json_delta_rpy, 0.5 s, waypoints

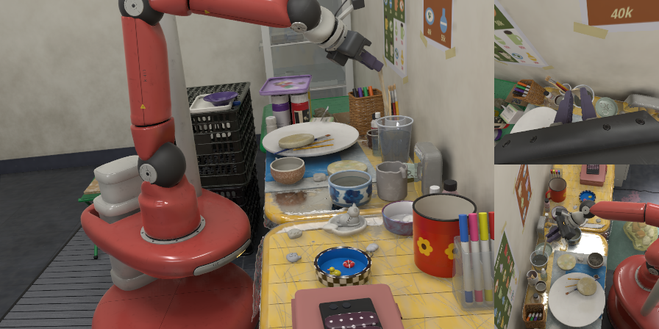R 410 404 760, 24 74 -63, 94 -34 -4, 15. Camera 1093 -564 1010, -72 59 -37, 66 74 -12

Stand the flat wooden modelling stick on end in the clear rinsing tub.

{"arm": {"position": {"x": 1.0, "y": 17.5, "z": 2.4}, "rotation": {"roll": -0.5, "pitch": -1.9, "yaw": 1.5}, "grip": 0.00}}
